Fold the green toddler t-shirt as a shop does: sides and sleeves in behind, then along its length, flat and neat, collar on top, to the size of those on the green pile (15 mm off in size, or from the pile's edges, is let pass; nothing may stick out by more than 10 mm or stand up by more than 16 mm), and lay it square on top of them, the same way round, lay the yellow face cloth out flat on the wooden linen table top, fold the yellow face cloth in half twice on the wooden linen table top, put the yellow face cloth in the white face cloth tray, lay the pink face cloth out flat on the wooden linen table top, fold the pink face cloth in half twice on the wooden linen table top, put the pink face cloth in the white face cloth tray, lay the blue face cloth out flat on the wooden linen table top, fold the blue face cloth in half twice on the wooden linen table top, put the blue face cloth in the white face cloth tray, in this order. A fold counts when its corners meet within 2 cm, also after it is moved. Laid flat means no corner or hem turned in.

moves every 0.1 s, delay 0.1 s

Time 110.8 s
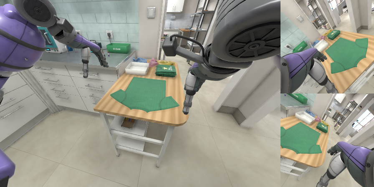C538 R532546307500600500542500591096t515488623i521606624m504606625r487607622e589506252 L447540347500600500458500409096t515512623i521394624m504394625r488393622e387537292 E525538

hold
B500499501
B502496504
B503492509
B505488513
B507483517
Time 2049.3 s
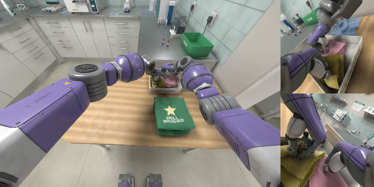C551 R538618387491599513443484581000t515537625i516556625m506544575r490540566e560570289 L522617368504599491443494418000t515462624i516444625m506456573r490460565e457548301 E500552

R500501503
R500501503
R500501503
R500501503i500502500
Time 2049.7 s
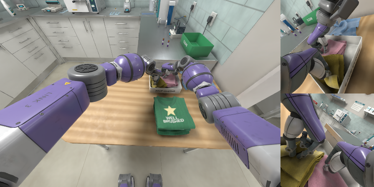C551 R538618388491599513443484581000t515537625i516557626m506544575r490540566e560568290 L522617368504599491443494418000t515462624i516444625m506456573r490460565e457548301 E500552

R500501503i500501500
R500501503t500500499
R500501503
R500501503t500501500
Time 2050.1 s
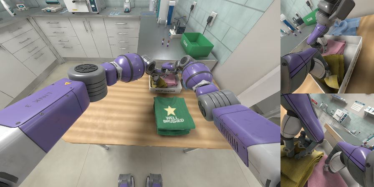C551 R538618389491599513443484581000t515537624i516557626m506544575r490540566e559566292 L522617368504599491443494418000t515462624i516444625m506456573r490460565e457548301 E500552

R500501503
R500500503t499501500
R500501503
R501501503500499500500i499500500
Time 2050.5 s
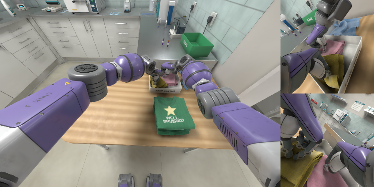C551 R538618390491599513443484581000t515537624i516557626m506544575r490540566e558565293 L522617368504599491443494418000t515461624i516444625m506456573r490460565e457548301 E500552

R501501503t499500500
R500501503
hold
R500501503i500500499
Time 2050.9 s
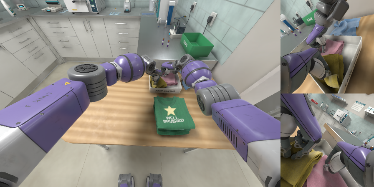C551 R538618391491599513443484580000t515537624i516556626m506544575r490540566e557563294 L522617368504599491443494418000t515461624i516444625m506456573r490460565e457548301 E500552

hold
hold
R500501501i499502500
Rt500501500i500501500m500500499r500500499
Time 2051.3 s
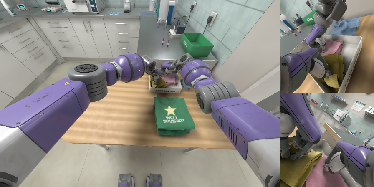C551 R538618391491599513443484580000t515537624i516556625m506544575r490540566e556561295 L522617368504599491443494418000t515461624i516444625m506456573r490460565e457548301 E500552

hold
Rm500500498r500500499
R500500500r500500499
R500499500 L500499500
R501498500 L500497500t500501500
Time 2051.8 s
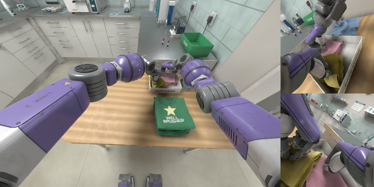C551 R538618391491599513443484580000t515537624i516556625m506544573r490540565e556561295 L522617368504599491443494418000t515461624i516444625m506456573r490460565e457548301 E500552

R500496500 L500496501m500500501r500500501
R500496499500501500500 L500496501t500502500i500499500
R500496499 L500496500
R500496499 L500495500t500502500m500500501
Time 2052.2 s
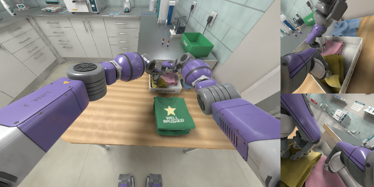C551 R538616391491599513443484581000t515538624i516556625m506544573r490540565e557562294 L522616368504599491443494418000t515462624i516444625m506456574r490460565e456548301 E500552

R499495500 L500495500500501499500
R500497499t500498500m500500502r500500502 L500496500
R500498500 Li500499500
Rt500499500m500500501r500500501
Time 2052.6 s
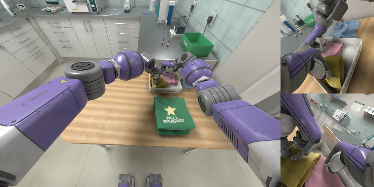C551 R538615391491599513443484581000t515537624i516556625m506544574r490540566e558563294 L522614368505599491443495418000t515463624i516443625m506456574r490460566e455547301 E500552

hold
hold
R501494498501500500500t500499500i500502501 L500498500t500501500
R503487497503499500500t500498500i499503501 L500495500t500502500i500499500
R504483496504499499500 L500493500
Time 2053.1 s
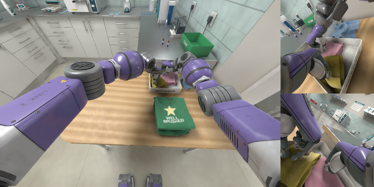C551 R538613391491599514443484581000t515536624i516558625m506544574r490540566e560565292 L522613368505599491443495418000t515464624i516443625m506456574r490460566e455546301 E500552

R504481496504498499500t500497500i499503500 L500492499t500502500i500498500
R505482495504498499500 L499492500i499498500
R506482496506498500500t500498500 L499491500t500502500i499497500
R508487496506498500500t500498500i500502500 L500491499
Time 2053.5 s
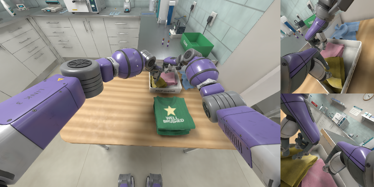C551 R540606389492598519441480579003t515533624i516560625m506544574r490540566e563567290 L522611368505599491443495418002t515466624i516441625m506456574r490460566e453545302 E500552

R508490497506497500500t500498500i500502500 L500490499t500502500i500497500
R510495497507497499500 L499491499
R511497498508496499500t500499500 L498491500t500502500
R512498498508496500500 L499492500501499500500
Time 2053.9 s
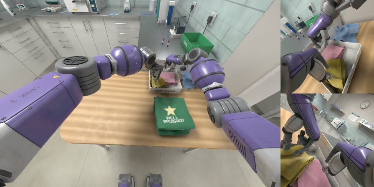C551 R544602388492595529438473573007t515531624i516562625m506544574r490540566e568571285 L522606368505599491443495418006t515468624i516438625m506456574r490460566e451543303 E500552

R513497499508496500500t500499500i499502500 L499492499502499499500
R514499498509495499500 L498493499503499499500
R515499499509495499500 L497493499503498498500t500501500i499499500
R515499500509495500500i500501500 L497492499503498498500
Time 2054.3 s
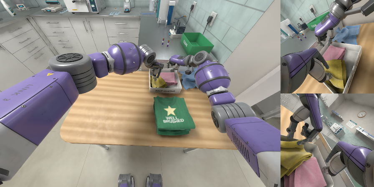C551 R548601388491592538434466567008t515530624i515563625m506544574r490540566e571573283 L521603367506600493444498418007t515469624i516438625m506456574r490460566e448541303 E500552

R514500500508496500500t500499500 L498492499503498498500i499498500
R514500500508496499500 L497493500503499498500
R514501500509496499500 L496494499503499498500t500501500
R513502500508495500500 L495495499503498498500e489495500
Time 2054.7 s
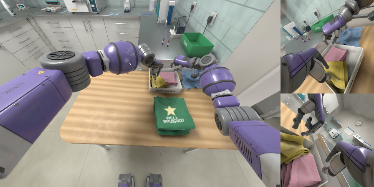C551 R554600388489587548430459558009t515530624i515564625m506544574r490540566e573574280 L520600367509600498446503416009t515470624i515436625m506456575r490460566e444540303 E500552

R512503500508495502500 L496495499503498498500e491495501
R511502502507496502500 L496496500502499498500
R510505502507496502500 L496497500502499498500t500501500i500499500
R509503502507496502500 L496495500503499499500
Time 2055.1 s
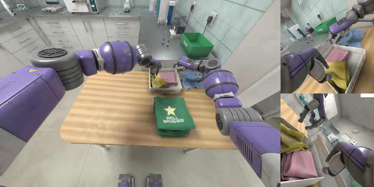C551 R559601389484581557427452548009t515529624i515564625m506544574r490540566e574574280 L519598367511599502448508415010t515471624i515436625m506456575r490460566e440539303 E500552

R509505502506497502500 L496497499502499499500
R508505502505497501500 L496498500502499499500
R507505502505497501500 L496498500502499498500
R506504502504498501500 L497499500
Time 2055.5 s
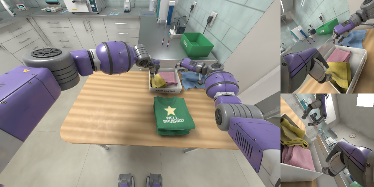C551 R563603390478574563426445539009t515529624i515564625m506544574r490540566e573570284 L517597367513599506449512415011t515471624i515436625m506456575r490460566e436539303 E500552

R505504502504498501500 L498499500501499499500
hold
L499500500
hold
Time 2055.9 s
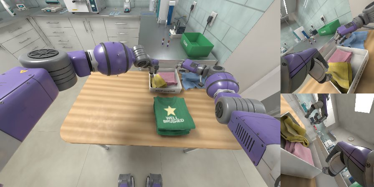C551 R564604391476571566426443534009t515529624i515564625m506544574r490540566e572567286 L516596367515599508451514414011t515471624i515436625m506456575r490460566e435539303 E500552

hold
R499499499498500500500 L501500499500501500500
R497497498497500499500t501501500i500499500 L503500498500503501500
R496496498496501499500i499500500 L504500498499504501500
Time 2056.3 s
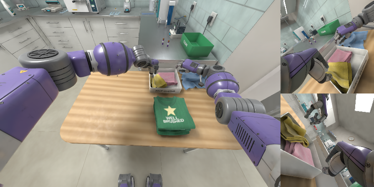C551 R564604390476572565426443535009t515529624i515564625m506544574r490540566e572567286 L516596367515599507450514415011t515471624i515436625m506456575r490460566e435539303 E500552

R494496498495501499500t500501500i500499500 L505500498499504501500i500499500
R493496497494500499500i500501500 L505500497499505501500t501499500i500500501m500500499
R492495497494500499500i500499500 L506501497499506502500i500501500m499500500
R491496498494500499500i500499500 L505501497499506502500i500501500m500500499
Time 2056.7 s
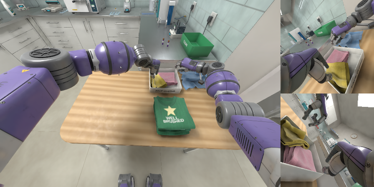C551 R562602389478577560425447540008t515530624i515563625m506544574r490540566e573570284 L518597366513599505444512418011t515471624i515435626m506456574r490460566e436538303 E500552

R491497498493501498500i499500500 L506501497499506502500i500501500m500500501
R490497498493501498500t500501500i500499500m500500499r500500499 L506501497499506502500i500501500m500500499
R490498498493501498500m500499500r500500501 L506502497499507502500t500499500m500500501
R490497499492500499500m500500499r500500499 L506503497499507502500m500500499
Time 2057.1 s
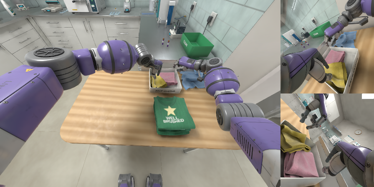C551 R558601388481583552424453545007t515531624i515562625m506544574r490540566e574571283 L521597365510599503437509423009t515470624i516436625m506456574r490460566e439538303 E500552

R489497500492500498500t500501500m500500501r500500501 L506503497499507502500m500500501
R488498501492500498500i500499500m500501500r500500499 L506504498498507502500i500501500m500500499
R488499501492501499500t500501500m500500501r500500501 L506504498498508502500r500500499e511500501
R488500501492502501500i500499500m500500499r500500499 L506505498499508502500m500500501r500500501
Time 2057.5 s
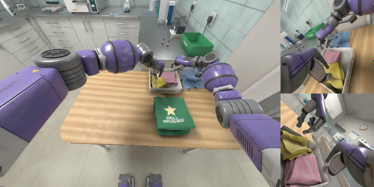C551 R554600388483589543423461551006t515532624i515561625m506544574r490540566e573569285 L523599363508600499429505430008t515470624i516437625m506456574r490460566e442539304 E500552

R487501502492503502500t500501500m500500501r500500501 L506505498499508502500i500501500m500501500r500500499
R486502502492504502500i500499500m500500499r500500499 L506505498498507502500t500499500m500500501r500500501
R487503502493504502500t500501500m500500501r500500501 L506505499498507502500i500501500m500500499r499500500
R487504503493503502500i500499500m500500499r500500499 L506505499499507502500r500500499
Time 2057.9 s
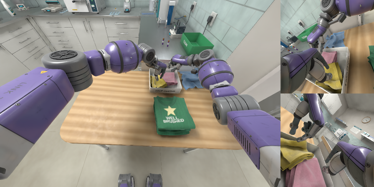C551 R548601388483593533427465558004t515533624i516560625m506544574r490540566e570567287 L525600363505600497422502438007t515469624i516438625m506457574r490460566e446540303 E500552

R488505503493503503500t500501500m500500501r500500501 L505506500499507501500t500498500i500502500m500500501r500500501
R489506503494503502500i500499500m500500499r500500499 L504508500498506501500t499500500i500501500m500499500r501500500
R491507502495503502500t500501500i500499500m500500501r500500501 L504511500497506501500t500499500i500502500m500500501r500500501
R492509502496503501500i500499500m500500499r500500499 L505512500498506500500
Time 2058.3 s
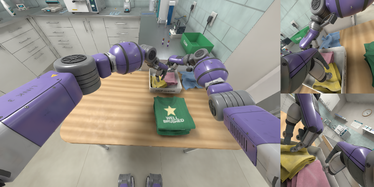C551 R543604389480595525431469565002t515534624i516559625m506544574r490540566e566565290 L527604362502600494415498447005t515468624i516440625m506456574r490460566e454543302 E500552

R493512502496502500500i500499500 L504513500498506500500m500500499r500500499
R494514502497502500500i500499500m499500500r500500501 L503513500498505500500t500497500i500501500m499500500r500500501
R495515502498501500500t500501500i500499500r500500499 L503511501498504500500t499500500i500501500m500500499r500500499
R496516501498501500500m500500501r500500501 L503511501499504500500t500499500m500500501r500500501
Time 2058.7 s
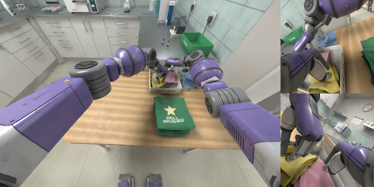C551 R541609389481596521433471568001t515534624i516558625m506544574r490540566e563563292 L529609362502600490412497453003t515466624i516441626m506457574r490460566e462547300 E500552

R497512501i500498500r500500499 L502509500499503500500i500502500m501500500r500500499
R498508501499501500500m500500499 L501506500m500500499
Rm500500499r500500501 Li500501500m499500500r500500501
R500500500t500501500i500501500m500500501r500500501 Lt500498500i500499500m500500501r500500501
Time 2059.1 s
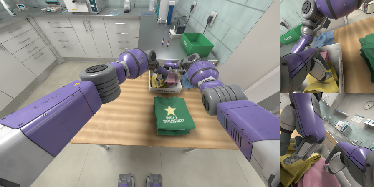C551 R540613390481596520433472569000t516535624i516556626m506544573r490540565e561562294 L529612362502599489410497456002t515466624i516443626m506457573r490460566e467547299 E500552

Ri500501500m500500501 Lm500500501
L500500500
hold
Rt499500500
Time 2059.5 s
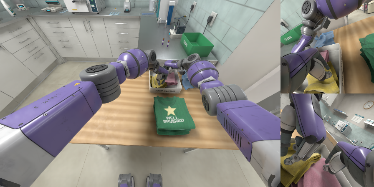C551 R540613390481596520433473569000t516536624i516557626m506544574r490540566e561562293 L529611362502599489410497456000t515464624i516442626m506456574r490460566e467547299 E500552

R500501500
R500502500
R500502500
R500502500
R500503500
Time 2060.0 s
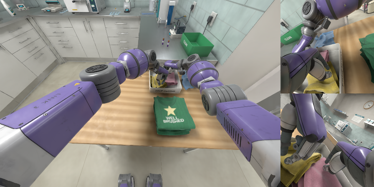C551 R540613390481596520433472569000t515536624i516557626m506544574r490540566e560562294 L529612362502599489410497456000t515464624i516442626m506456574r490460566e467547299 E500552

R500503500
R500503500
R500503500
R500503500
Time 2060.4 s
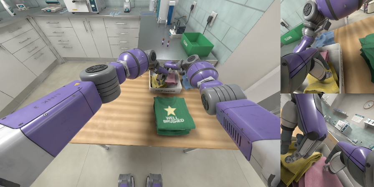C551 R540614390481596520433472569000t515536624i516557626m506544574r490540566e560562294 L529612362502599489410497456000t515464624i516442626m506456574r490460566e467547299 E500552

R500503500
R499503500
R499503500
R500503500
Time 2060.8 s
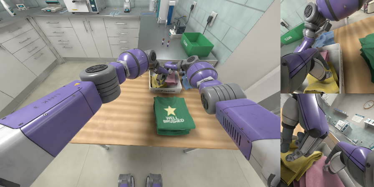C551 R540616390481596520433473569000t515536624i516557626m506544574r490540566e559561294 L529612362502599489410497456000t515464624i516442626m506456574r490460566e467547299 E500552

R500503500
R500502501
R500503501
R500503500
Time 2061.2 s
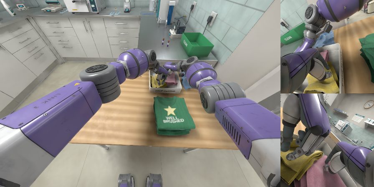C551 R540617390481596520433472569000t515536624i516557626m506544574r490540566e558559295 L529611362502599489410497456000t515464624i516442626m506456574r490460566e467547299 E500552

R500504499t501500501
hold
R500504500
R500500500
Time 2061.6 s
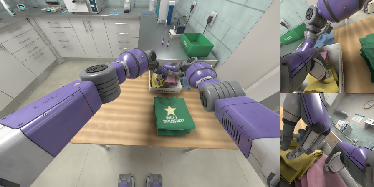C551 R540618390481596520433472569000t515537625i516557626m506544574r490540566e558560295 L529611362502599489410497456000t515464624i516442626m506456574r490460566e466547299 E500552

hold
hold
Rt500499500
Rt500498500
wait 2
L500502500
